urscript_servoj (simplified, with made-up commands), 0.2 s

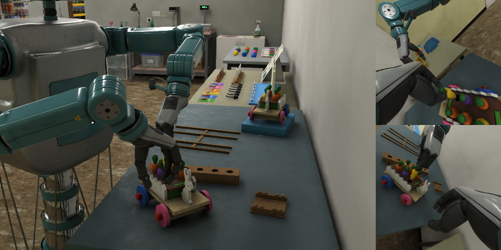R joints 65 43 -49 86 86 -75 -31, 540 -210 1042, 0 1 -100, 45 90 1, 30, tips 15 25 124, 24 69 125, 6 69 125. L joints 99 19 -101 93 94 -44 -2, 464 -44 1036, 1 1 -100, -26 97 1, 5, tips 15 -32 124, 16 -58 125, 7 -44 63. Torso joints 365. Base. Camera 930 -806 1403, -45 84 -32, 88 47 0
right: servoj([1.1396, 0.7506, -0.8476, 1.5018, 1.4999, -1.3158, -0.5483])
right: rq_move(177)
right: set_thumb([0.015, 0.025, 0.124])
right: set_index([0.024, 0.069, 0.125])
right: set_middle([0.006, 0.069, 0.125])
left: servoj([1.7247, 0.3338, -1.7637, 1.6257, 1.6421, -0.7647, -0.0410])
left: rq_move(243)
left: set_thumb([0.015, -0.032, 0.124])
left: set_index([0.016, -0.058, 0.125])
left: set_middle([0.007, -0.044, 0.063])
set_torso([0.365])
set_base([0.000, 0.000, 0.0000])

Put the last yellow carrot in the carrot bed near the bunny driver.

right: servoj([1.1424, 0.7522, -0.8462, 1.5055, 1.5009, -1.3186, -0.5451])
right: rq_move(176)
right: set_thumb([0.016, 0.024, 0.125])
left: servoj([1.7257, 0.3303, -1.7899, 1.6270, 1.6380, -0.7390, -0.0368])
left: rq_move(255)
left: set_thumb([0.016, -0.041, 0.121])
left: set_index([0.017, -0.050, 0.122])
left: set_middle([0.006, -0.044, 0.063])
set_torso([0.363])
